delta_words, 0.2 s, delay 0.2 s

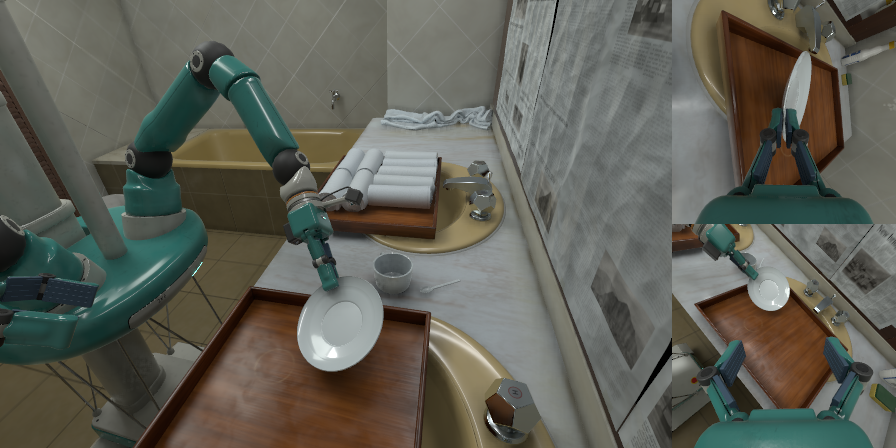R -263 224 238, 80 54 26, 49 -34 -80, 96. L -41 377 436, 28 57 -77, -33 -70 -64, 4. Camera 491, -5 52 85, 100 9 0

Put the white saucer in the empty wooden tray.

R right 0 L left 49 down 20 near 28 tipnear 8 ccw 9 tipleft 13 close 3
